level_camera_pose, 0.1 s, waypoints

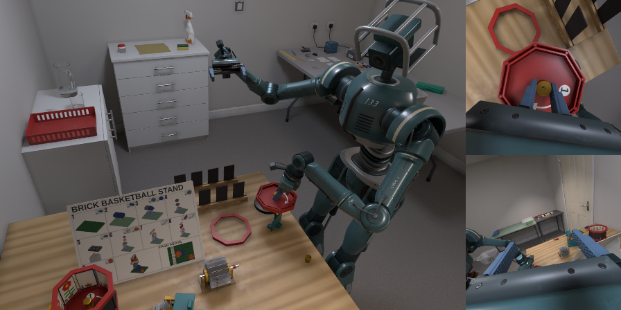R 0 476 1203, 13 7 -99, -99 5 -13, 110. L 206 879 988, -33 93 15, 35 -2 94, 26. Base. Camera 1789, 2 57 82, 100 -3 0
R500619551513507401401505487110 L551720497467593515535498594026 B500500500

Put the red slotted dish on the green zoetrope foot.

L549717515466593514535498594000 B501501500
